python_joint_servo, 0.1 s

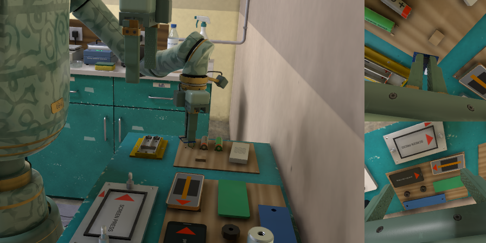R joints 105 43 -88 122 -118 114 -138, 384 -154 278, 0 0 -100, 0 100 0, 110. L joints 44 20 -48 99 95 -137 -50, 444 109 64, -1 -4 -100, 43 -90 4, 9. Torso joints 350. Base. Camera 537 -773 406, -12 94 -33, 99 14 5
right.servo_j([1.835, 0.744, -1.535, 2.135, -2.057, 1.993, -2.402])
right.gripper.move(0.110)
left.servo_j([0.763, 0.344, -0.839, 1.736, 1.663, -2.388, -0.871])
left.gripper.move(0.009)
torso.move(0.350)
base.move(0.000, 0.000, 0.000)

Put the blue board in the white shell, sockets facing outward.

right.servo_j([1.835, 0.745, -1.535, 2.136, -2.057, 1.993, -2.401])
left.servo_j([0.698, 0.426, -0.858, 1.908, 1.680, -2.357, -0.378])
left.gripper.move(0.006)
